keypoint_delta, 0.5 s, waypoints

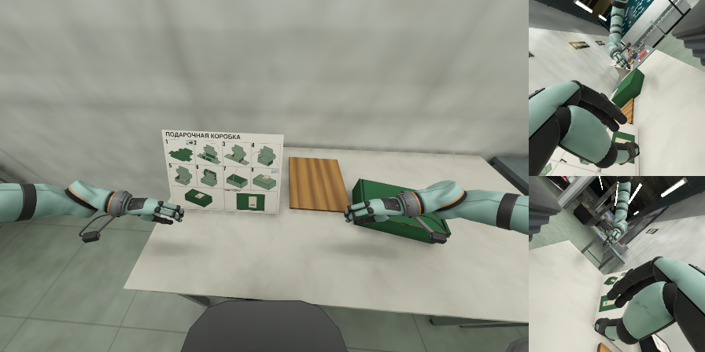R 249 445 236, -49 87 4, -87 -49 8, 24, tips 12 21 104, 18 58 105, 4 58 105. L -252 448 239, 50 86 4, -86 50 -7, 24, tips 13 -21 104, 18 -58 105, 4 -58 106. Base. Head 0 43. Camera 1409, 0 74 67, 100 0 0

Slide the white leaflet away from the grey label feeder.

R501500500504503499496498499t500500500i500500500m500500500 L501499500500501499500501499t500501501i500500500 B504630567
